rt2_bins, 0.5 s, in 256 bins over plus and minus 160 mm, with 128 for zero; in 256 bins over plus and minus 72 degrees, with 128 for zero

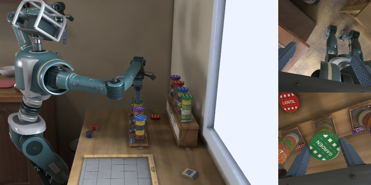R 483 -290 153, 1 1 -100, -55 -84 -1, 58. L 240 258 414, 0 0 -100, 0 -100 0, 110. Base. Camera -446 -1796 761, 50 81 -31, 85 -52 2

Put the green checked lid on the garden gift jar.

0 128 128 123 129 129 77 143 128 128 128 128 128 128 0 128 128 128
